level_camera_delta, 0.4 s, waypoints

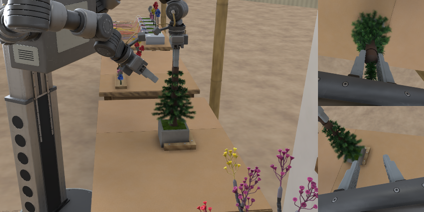R -25 431 1266, 63 67 39, 52 0 -85, 50. L 74 448 1496, 0 100 0, -7 0 100, 24. Base. Camera 808, 1 39 92, 100 -2 0

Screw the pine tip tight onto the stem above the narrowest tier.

R500500500500500500500 L500501500500511500515 B500500500
